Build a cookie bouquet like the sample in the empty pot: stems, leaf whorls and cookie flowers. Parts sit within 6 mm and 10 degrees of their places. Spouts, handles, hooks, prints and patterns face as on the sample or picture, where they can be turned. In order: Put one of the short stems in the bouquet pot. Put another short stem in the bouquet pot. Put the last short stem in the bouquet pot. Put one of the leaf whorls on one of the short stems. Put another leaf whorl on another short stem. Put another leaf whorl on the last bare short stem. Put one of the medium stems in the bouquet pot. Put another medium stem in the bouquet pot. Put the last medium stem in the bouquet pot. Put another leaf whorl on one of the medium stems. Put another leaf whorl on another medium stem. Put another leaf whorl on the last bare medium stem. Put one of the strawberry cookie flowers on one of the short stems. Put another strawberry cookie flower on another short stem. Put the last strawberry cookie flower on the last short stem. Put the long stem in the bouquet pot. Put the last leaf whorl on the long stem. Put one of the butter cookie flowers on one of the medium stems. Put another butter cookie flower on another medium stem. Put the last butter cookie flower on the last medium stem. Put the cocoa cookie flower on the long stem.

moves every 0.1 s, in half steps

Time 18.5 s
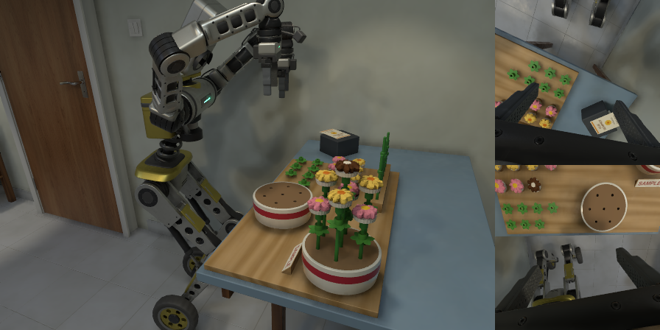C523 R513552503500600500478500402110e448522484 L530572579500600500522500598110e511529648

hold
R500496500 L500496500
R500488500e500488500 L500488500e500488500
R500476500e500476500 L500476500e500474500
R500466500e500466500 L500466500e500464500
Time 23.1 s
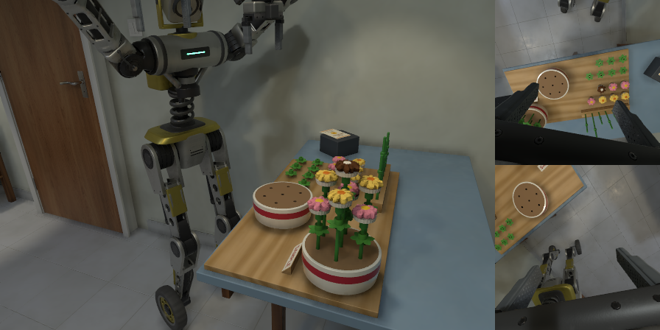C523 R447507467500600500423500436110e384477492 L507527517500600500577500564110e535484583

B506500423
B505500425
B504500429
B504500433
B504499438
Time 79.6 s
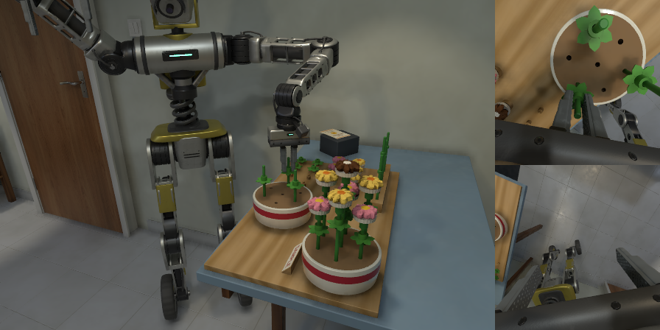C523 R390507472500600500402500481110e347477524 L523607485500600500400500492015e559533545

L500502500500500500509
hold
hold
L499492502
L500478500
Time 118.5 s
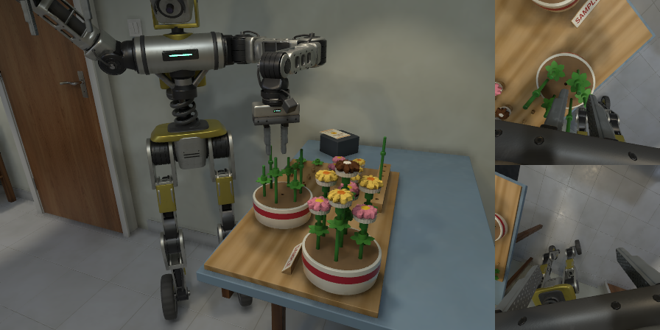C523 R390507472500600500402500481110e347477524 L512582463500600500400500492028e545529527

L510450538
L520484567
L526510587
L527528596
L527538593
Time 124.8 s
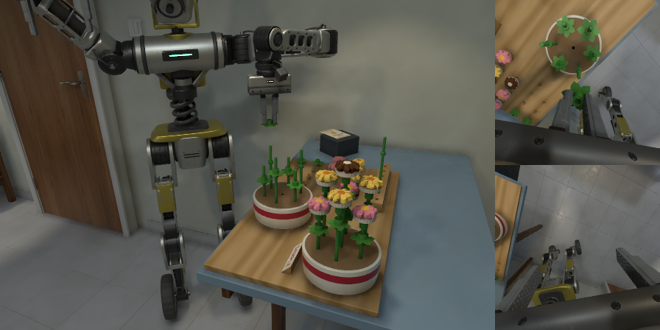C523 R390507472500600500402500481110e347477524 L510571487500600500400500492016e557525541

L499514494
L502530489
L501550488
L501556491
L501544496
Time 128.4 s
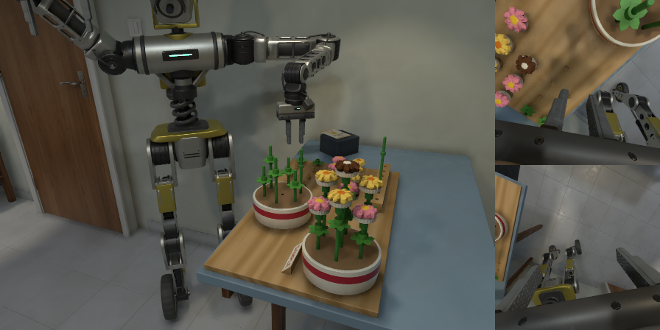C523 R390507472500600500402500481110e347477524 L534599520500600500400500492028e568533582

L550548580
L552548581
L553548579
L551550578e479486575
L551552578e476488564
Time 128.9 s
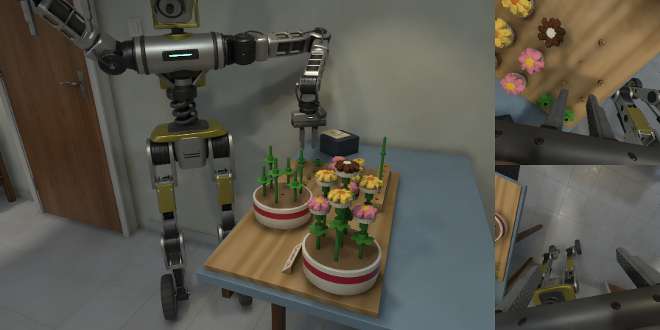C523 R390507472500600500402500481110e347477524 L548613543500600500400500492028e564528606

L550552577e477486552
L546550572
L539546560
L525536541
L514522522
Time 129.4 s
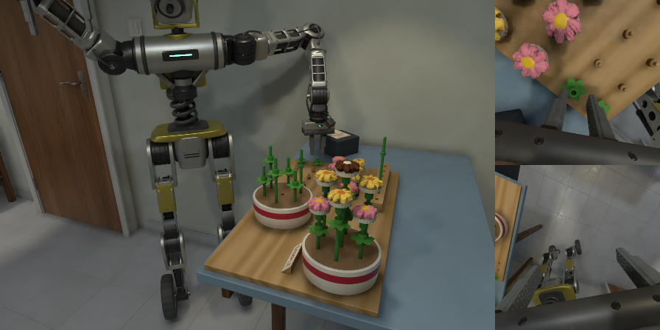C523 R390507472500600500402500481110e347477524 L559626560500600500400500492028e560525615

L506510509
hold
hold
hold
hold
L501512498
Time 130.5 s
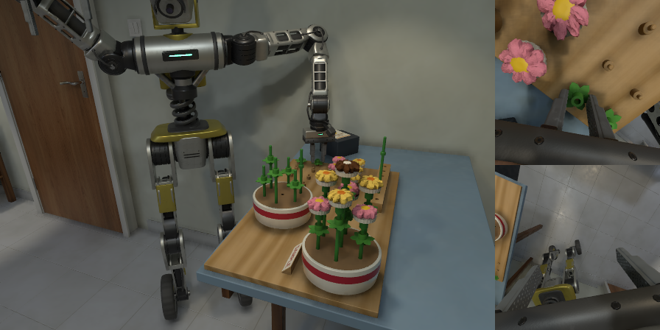C523 R390507472500600500402500481110e347477524 L560634561500600500400500492028e562527611

hold
L499498502500500500483
hold
L500500500
hold
L500498500
L500486500500500500494
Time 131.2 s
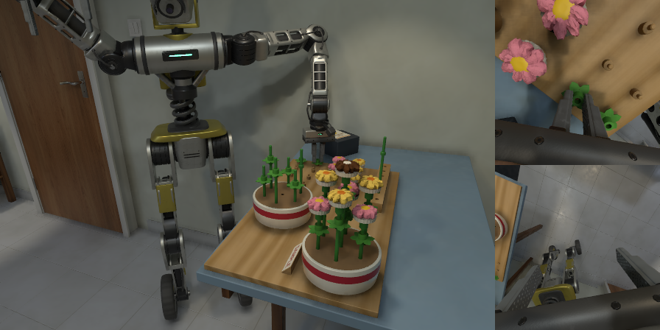C523 R390507472500600500402500481110e347477524 L560634561500600500400500492015e562527611

L499472494
L490454472
L481442446
L476438431
L473436422
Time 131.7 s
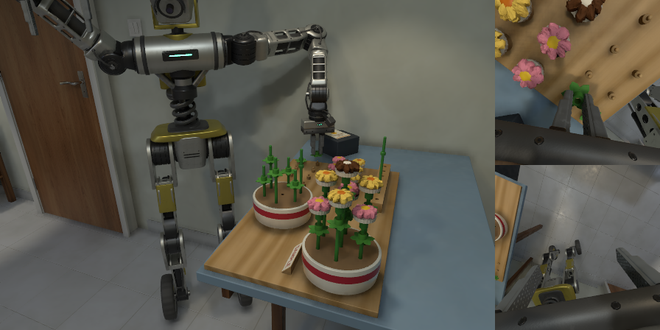C523 R390507472500600500402500481110e347477524 L556620550500600500400500492015e562526611

L473438419
L473440419
L471440418
L471440418
L471442418
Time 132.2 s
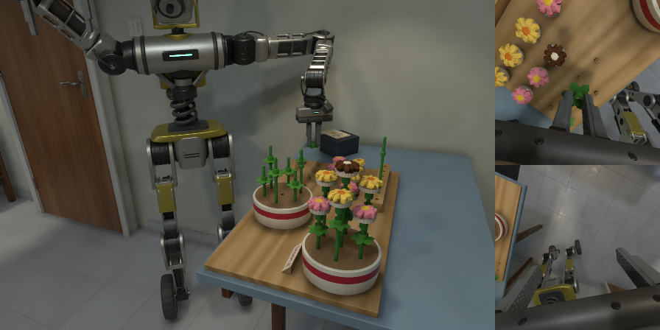C523 R390507472500600500402500481110e347477524 L548603528500600500400500492015e567531595

L471442418
L471442418e508502414
L471444418e502494412
L471444418e495490410
L472444416e487490412
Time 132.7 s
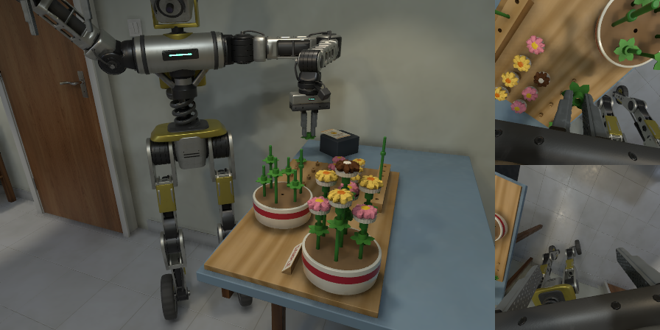C523 R390507472500600500402500481110e347477524 L540587505500600500400500492015e568531571

L470444415e482488413
L470446415e477482417
L473452419
L473458426
L480472443
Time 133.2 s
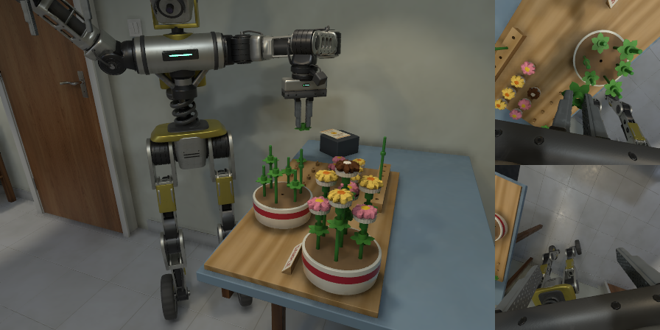C523 R390507472500600500402500481110e347477524 L532573482500600501400500492015e560526548

L487486465
L496496485
hold
L500502500
L500502500
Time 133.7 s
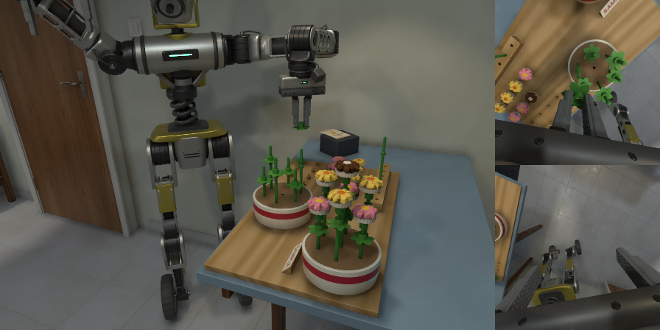C523 R390507472500600500402500481110e347477524 L531571477500600500400500492015e558525543

hold
hold
L501512496
L501524491
L501544488
L501556488
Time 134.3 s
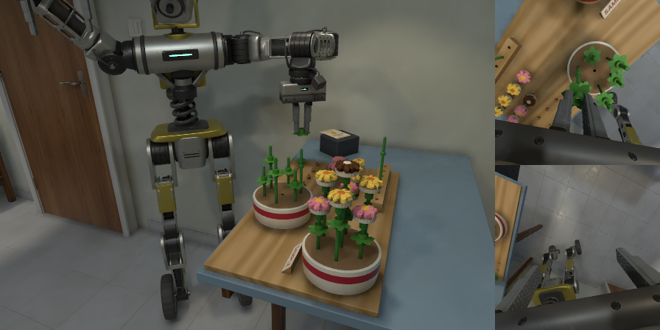C523 R390507472500600500402500481110e347477524 L531577476500600500400500492015e558528542

L502548494
L501534498
L500522500
L500518500
L500522500
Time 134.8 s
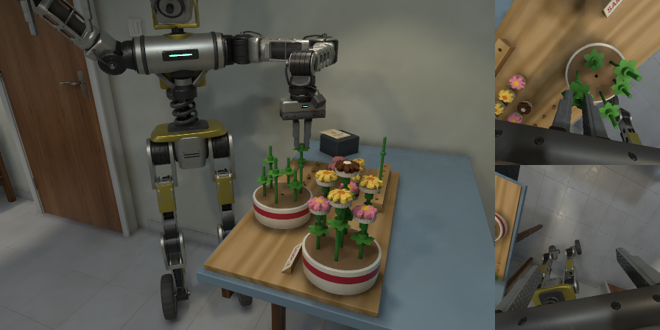C523 R390507472500600500402500481110e347477524 L531586475500600500400500492015e557531542

L500530500
L500536500
L500538500
L500536500
L500528500
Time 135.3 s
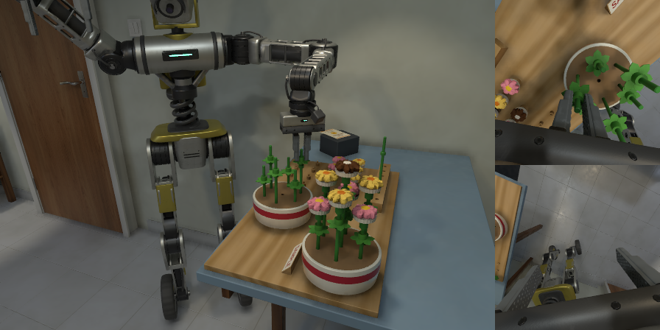C523 R390507472500600500402500481110e347477524 L531595475500600500400500492015e557535542

L502516501
L500504500
hold
hold
L500502500500500500540
L499502502500500500540
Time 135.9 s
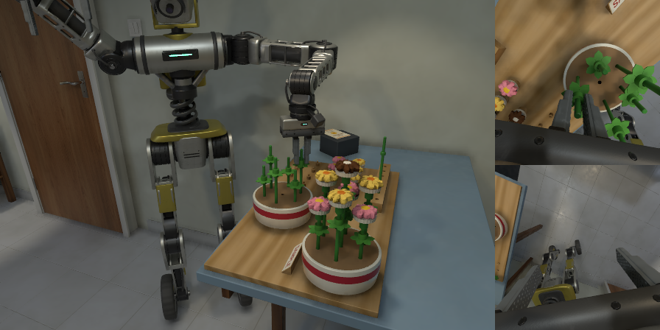C523 R390507472500600500402500481110e347477524 L531597475500600500400500492029e557536542

L500502500500500500528
hold
L500490500
L500476500
L500452500
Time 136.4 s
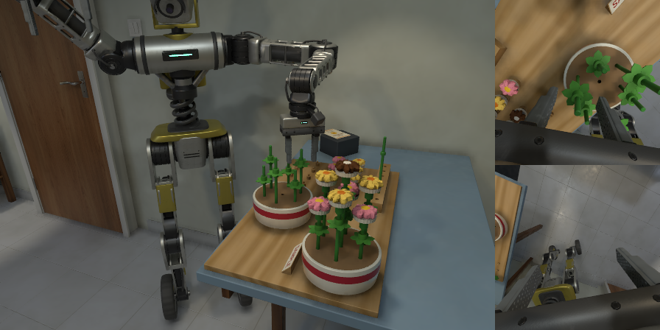C523 R390507472500600500402500481110e347477524 L531595475500600500400500492057e557535542

L500426500e503466499
L508424506
L523446516
L543484526
L562522537
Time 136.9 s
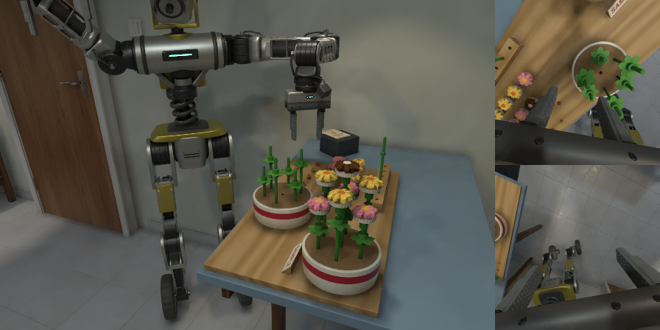C523 R389507472500600500402500481110e347477524 L536580478500600500400500492057e560529546

L575552543
L575564546
L572570544
L569572541
L567576540
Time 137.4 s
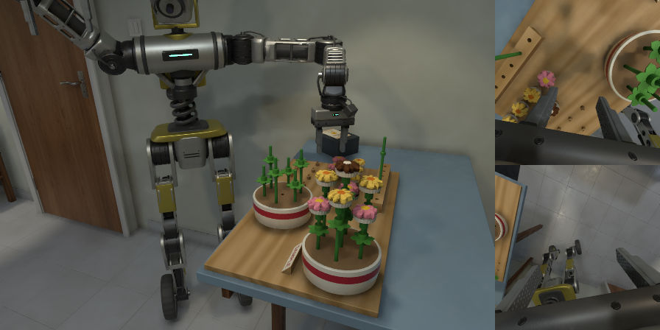C523 R390507472500600500402500481110e347477524 L556598490500600500400500492057e566534561

L565578539
L560580536
L554580531
L539568524
L522548515
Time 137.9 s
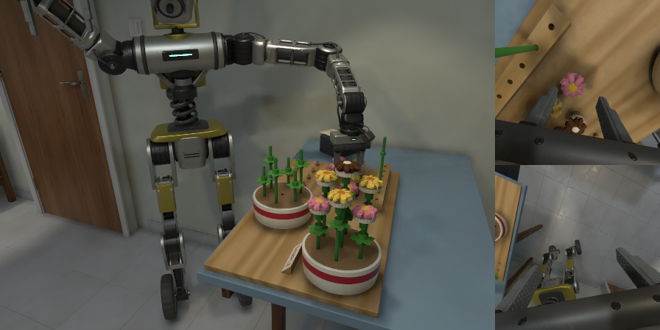C523 R390507472500600500402500481110e347477524 L571619499500600500400500492057e566539567

L510528507
hold
hold
hold
hold
L500508500
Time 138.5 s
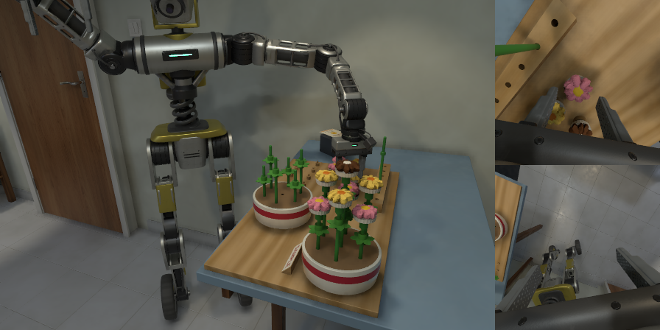C523 R390507472500600500402500481110e347477524 L573623500500600500400500492057e566540567

L501520498
L499532497
L500538500e496506485
L500532500
L500520500
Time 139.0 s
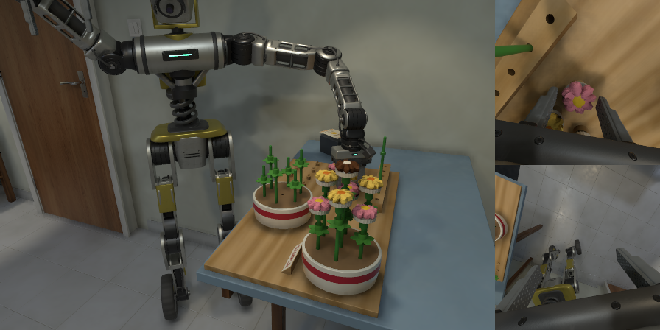C523 R390507472500600500402500481110e347477524 L573630500500600500400500492057e565542563

L499512502
hold
hold
hold
L500500500500500500496
hold
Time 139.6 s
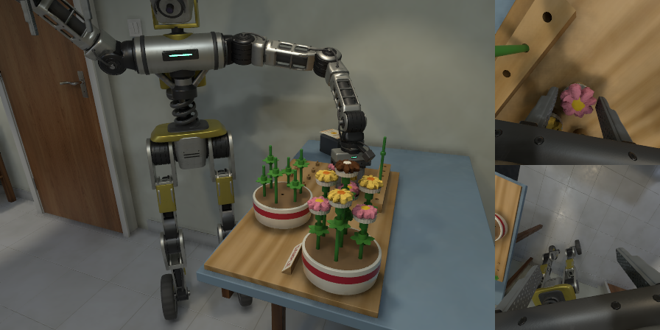C523 R390507472500600500402500481110e347477524 L573632500500600500400500492053e565543563

L500500500500500500496
hold
L500500500500500500496
hold
L500500500500500500496
hold
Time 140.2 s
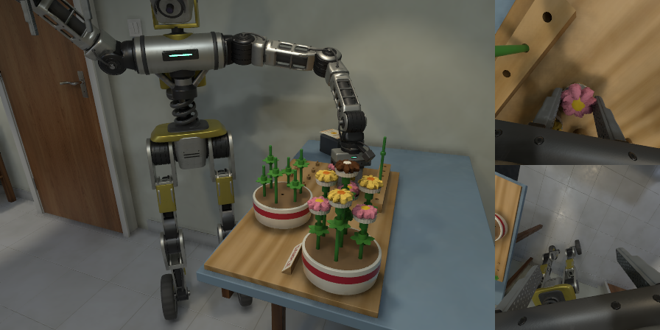C523 R390507472500600500402500481110e347477524 L573632500500600500400500492045e565543563

L500492500500500500496
L500476500
L499452497
L497424498
L486408495
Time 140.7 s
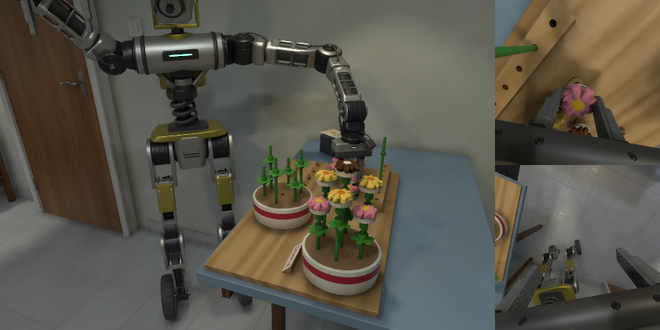C523 R390507472500600500402500481110e347477524 L572622500500600500400500492045e566539566

L472402491
L456406483
L441414477
L429424474
L422434469
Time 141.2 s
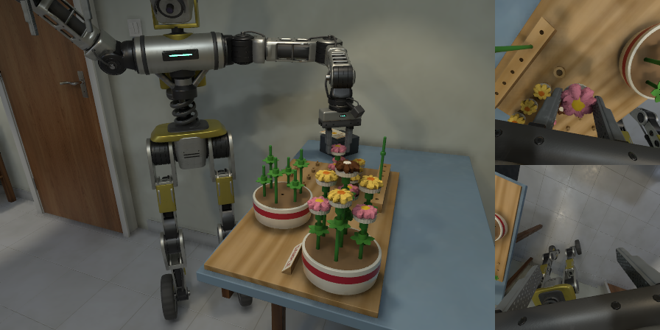C523 R390507472500600500402500481110e347477524 L559597495500600500400500491045e567534566

L414444466
L410452466e487484448
L406460464e484482441
L405466462
L402472463
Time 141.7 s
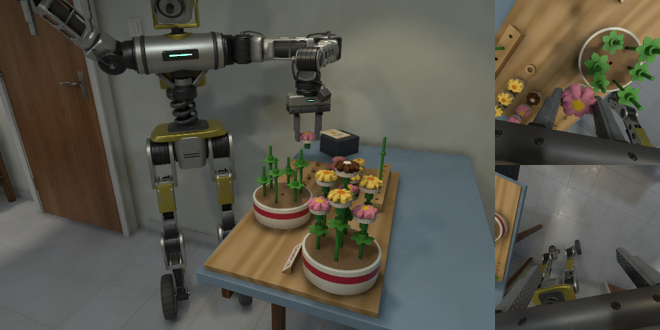C523 R390507472500600500402500481110e347477524 L534584485500600500400500492045e562530551

L400476462
L402482463
L406490464
L424498470
L450506481
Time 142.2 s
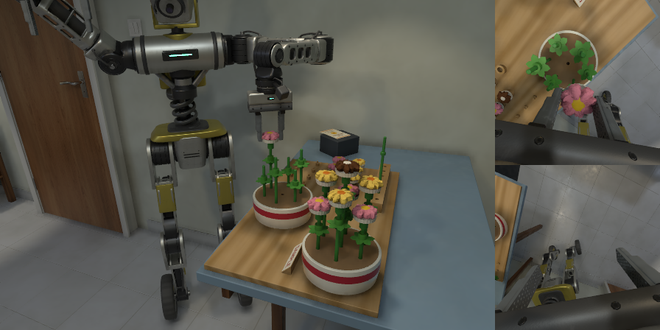C523 R389507472500600500402500481110e347477524 L508580475500600500400500492045e551529533

L475508490
L491504496
hold
hold
hold
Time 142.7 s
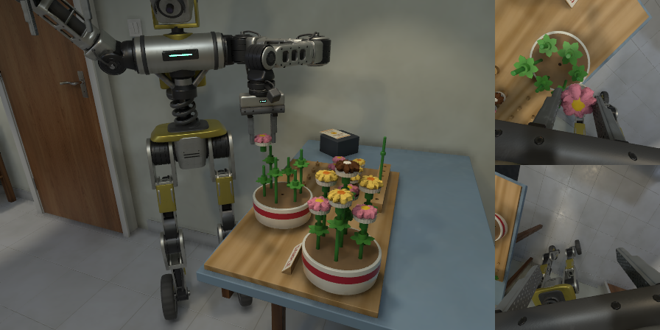C523 R390507472500600500402500481110e347477524 L505581474500600500400500492045e549529531

L501512496
L500524493
L499534494
L501540496
L501534498
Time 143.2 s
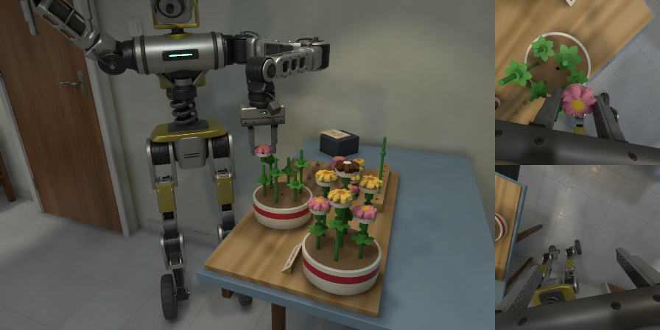C523 R390507472500600500402500481110e347477524 L505589473500600500400500492045e548532530

L500522500
L500516500
L500516500
L500516500
L500520500
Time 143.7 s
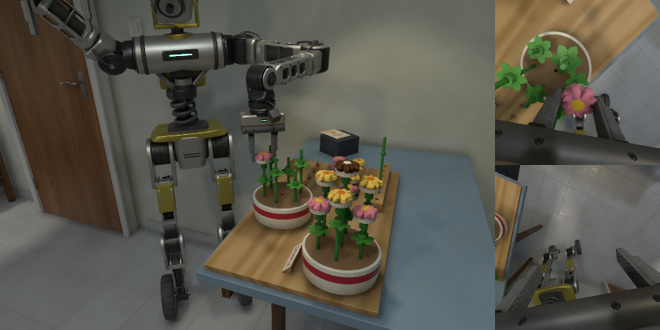C523 R390507472500600500402500481110e347477524 L505593472500600500400500492045e548535530

L500522500e500500500
L500520500
L500512500
hold
hold
L501504503500500500513
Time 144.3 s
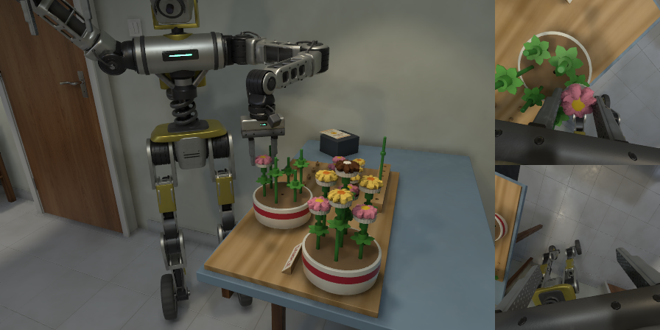C523 R389507472500600500402500481110e347477524 L505595472500600500400500492045e548535530

hold
L500502500
L500496500
L500484500
L500468500
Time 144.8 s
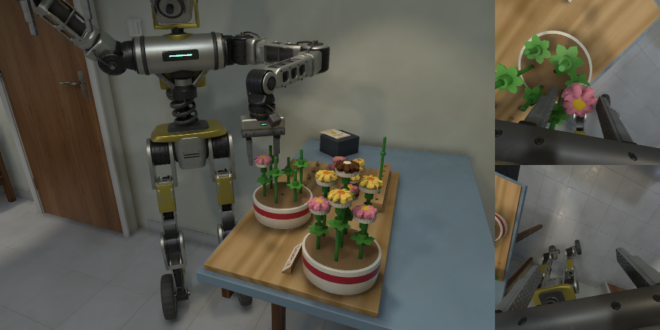C523 R390507472500600500402500481110e347477524 L505594473500600500400500492058e548534530

L502444501
L507430507
L527440525502498501500
L546464546503496499500
L562492561500494500500
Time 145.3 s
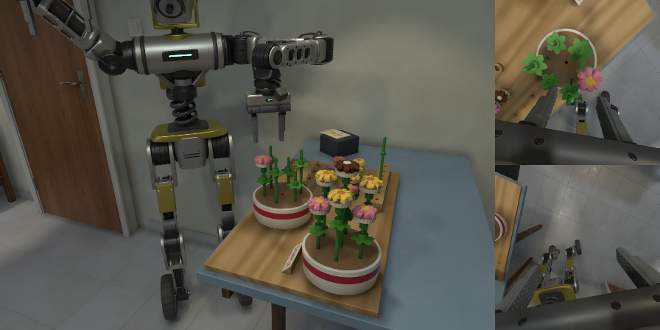C523 R389507472500600500402500481110e347477524 L510580478500600500400500490058e553529536

L570514569500494500500
L573526571500494500500
L571532570500494500500
L570538569503494499500
L568540567503494499500
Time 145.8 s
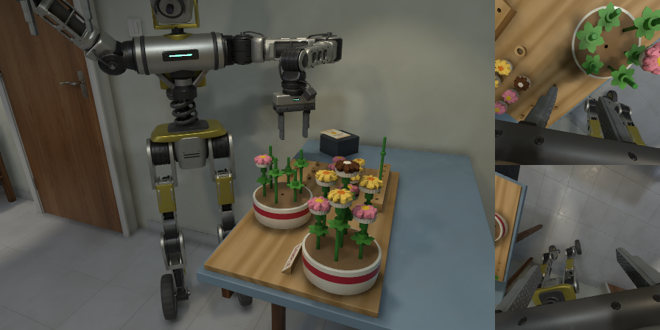C523 R390507472500600500402500481110e347477524 L530587497500600500401500484058e565532560

L568542567500494500500
L566544566500492500500
L566546566500492500500
L566550564500494500500
L566552564500494500500
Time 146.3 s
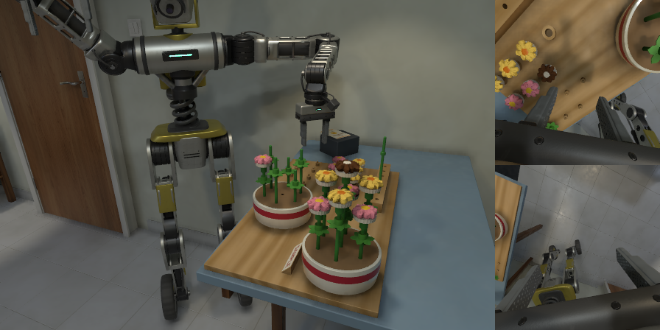C523 R390507472500600500402500481110e347477524 L549600516500600500403500478058e568532584

L566552564500492500500
L564554562501494498500
L561556560501494498500
L556558557
L550558548500496500500
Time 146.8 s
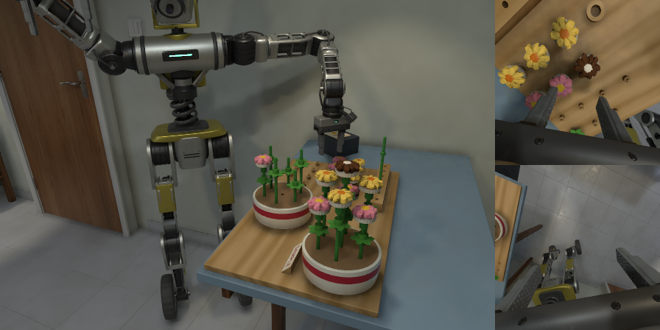C523 R390507472500600500402500481110e347477524 L566615533500600500404500472058e566530598

L534546532
L518530517
L506514506
hold
L500500500
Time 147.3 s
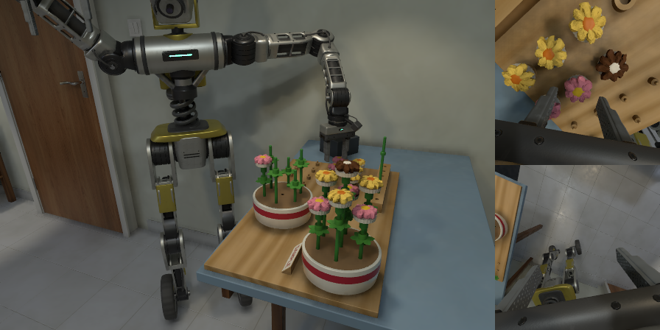C523 R390507472500600500402500481110e347477524 L571623538500600500404500471058e566530599

hold
L500502500
L498510499
L499518497
L501530498
L503538499
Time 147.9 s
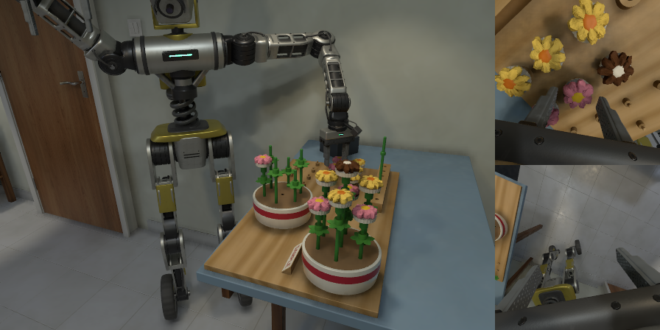C523 R390507472500600500402500481110e347477524 L571628537500600500404500471058e567531597

L501532498
L500522500
hold
L500502500
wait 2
L500500500500500500496
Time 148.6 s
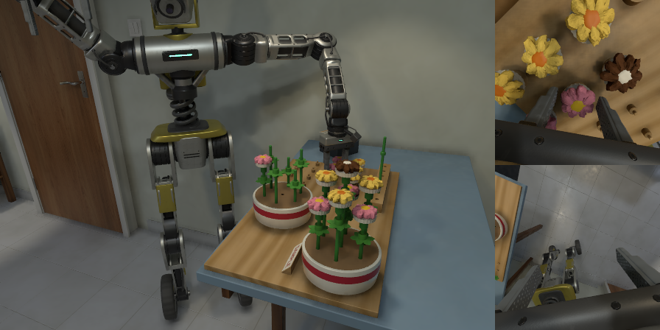C523 R390507472500600500402500481110e347477524 L571632537500600500404500471058e567532594

hold
L500500500500500500496
hold
L500500500500500500496
hold
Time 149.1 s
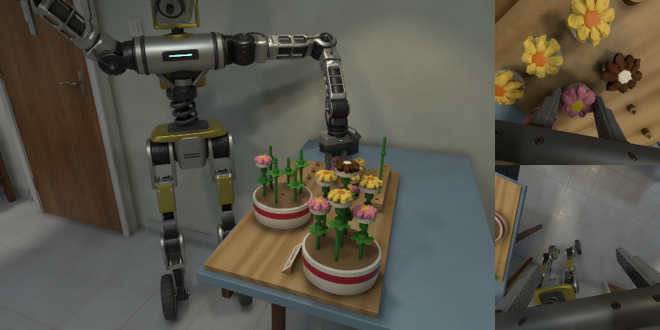C523 R390507472500600500402500481110e347477524 L571632537500600500404500471047e567532594

L500500500500500500496
hold
L500500500500500500496
hold
L500492500
L500478500
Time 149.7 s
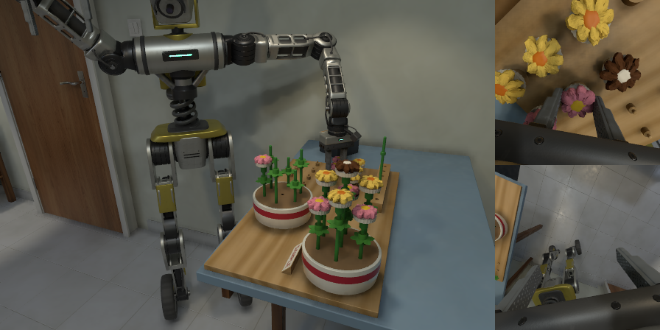C523 R390507472500600500402500481110e347477524 L571631537500600500404500471044e567532594

L496456495500498500500
L490432486
L481422468500496500500
L467424449500494500500
L458430433500492500500
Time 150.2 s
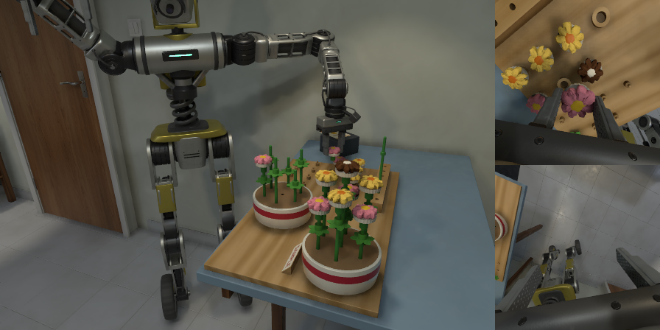C523 R390507472500600500402500481110e347477524 L565612529500600500406500467044e567530597

L454434425500492500500
L452438424502492501500
L452440424502490501500e508504431
L452442424500488500500e504498426
L450444423498488499500e499496420
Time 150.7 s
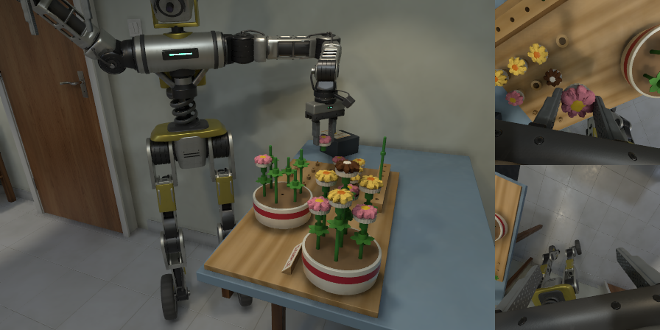C523 R390507472500600500402500481110e347476524 L552595507500600500409500458044e568532579

L450446420500488500500e493496413
L450446420500488500500e488490410
L448450419500490500500
L448454417499490502500
L446458415499490502500
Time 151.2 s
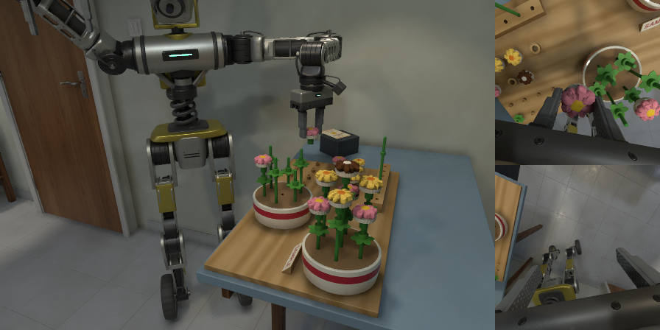C523 R390507472500600500402500481110e347477524 L537580485500600500414500449044e564529555

L446462415498490499500
L448476417498492499500
L450496420500494500500
L462514438500494500500
L481526468
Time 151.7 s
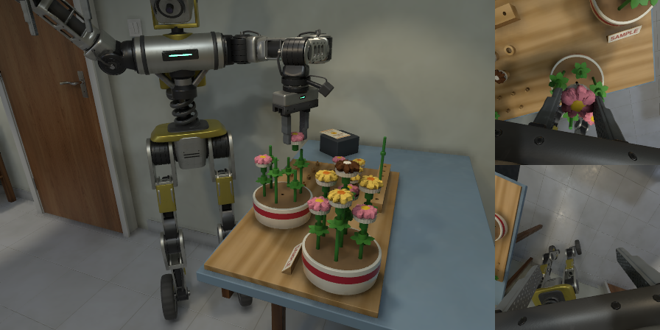C523 R389507471500600500402500481110e347477524 L525578465500600501418501443044e551528533

L495524489
L499512497
hold
hold
hold
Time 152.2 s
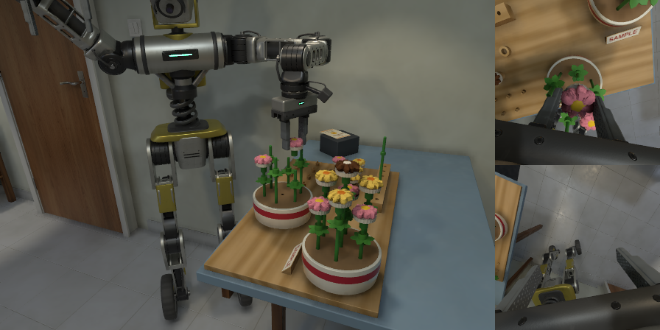C523 R390507472500600500402500481110e347477524 L524581464500600500418500443044e550529531

L502510497
L504524493
L504536493
L502540497
L501532498
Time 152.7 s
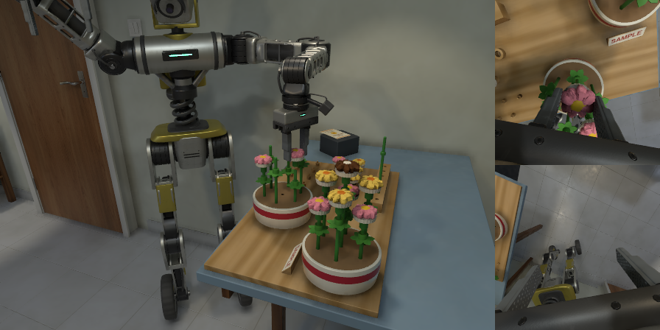C523 R390507472500600500402500481110e347477524 L525589463500600501418500443044e549532531

L500522500
L500516500
L500516500
L500518500
L500520500
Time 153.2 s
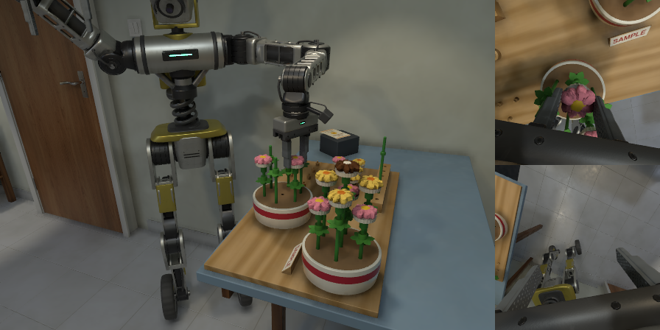C523 R389507472500600500402500481110e347477524 L525593463500600500418500443044e549534531

L500520500
L502520501
L502514501
hold
hold
L502504501500500500511
